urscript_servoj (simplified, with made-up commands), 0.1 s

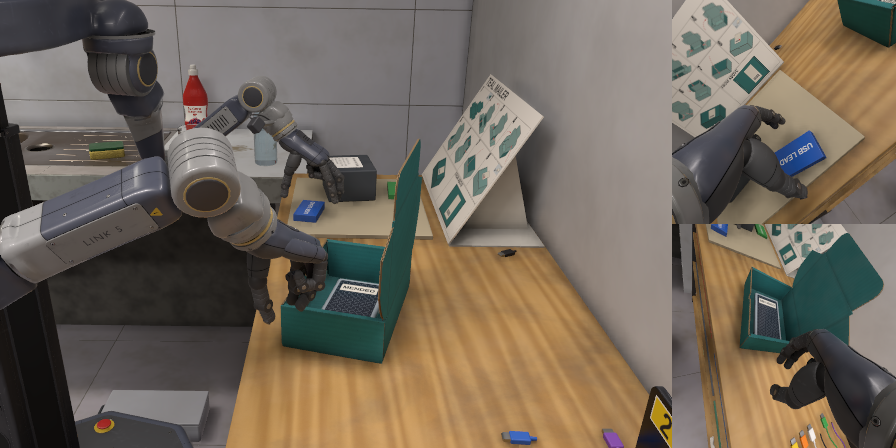R joints 49 68 -61 81 85 -83 -37, 540 -207 928, 0 0 -100, 48 88 0, 31, tips 14 23 125, 23 69 125, 7 69 125, -10 40 66, -21 39 59. L joints 88 29 -63 120 35 -92 -1, 408 347 857, 0 0 -100, -100 -5 0, 96, tips 15 9 123, 24 -103 125, 7 -105 125, -10 -41 66, -21 -39 60. Torso joints 509. Base. Camera 769 -844 1335, -23 89 -40, 97 25 1
right: servoj([0.8515, 1.1939, -1.0646, 1.4162, 1.4877, -1.4568, -0.6476])
right: rq_move(172)
right: set_thumb([0.014, 0.023, 0.125])
right: set_index([0.023, 0.069, 0.125])
right: set_middle([0.007, 0.069, 0.125])
right: set_ring([-0.010, 0.040, 0.066])
right: set_little([-0.021, 0.039, 0.059])
left: servoj([1.5327, 0.5065, -1.1072, 2.0986, 0.6074, -1.5988, -0.0256])
left: rq_move(0)
left: set_thumb([0.015, 0.009, 0.123])
left: set_index([0.024, -0.103, 0.125])
left: set_middle([0.007, -0.105, 0.125])
left: set_ring([-0.010, -0.041, 0.066])
left: set_little([-0.021, -0.039, 0.060])
set_torso([0.509])
set_base([0.000, 0.000, 0.0000])

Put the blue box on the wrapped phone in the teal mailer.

right: set_thumb([0.014, 0.023, 0.124])
left: servoj([1.5386, 0.5036, -1.1076, 2.0983, 0.6086, -1.5983, -0.0315])
left: set_ring([-0.010, -0.041, 0.065])
set_base([0.000, 0.000, -0.0002])
